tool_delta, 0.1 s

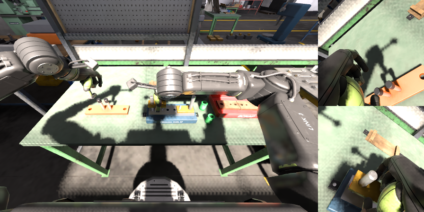R -8 360 331, -11 99 -1, 1 1 100, 22, tips 16 21 107, 17 71 108, 6 45 63, -10 42 56, -22 41 51. L -267 306 358, 0 100 0, 2 0 -100, 31, tips 16 -16 107, 16 -79 108, 6 -43 74, -10 -41 66, -22 -39 60. Base. Head 0 48. Camera 437, 0 74 67, 100 0 0

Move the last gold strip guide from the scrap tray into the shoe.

R499500504500500500485t501509497i501491497m500500501r500500500l500500500 L500500500t500500500i500499500m500501500r500500500l500500500 B500500500 E500499
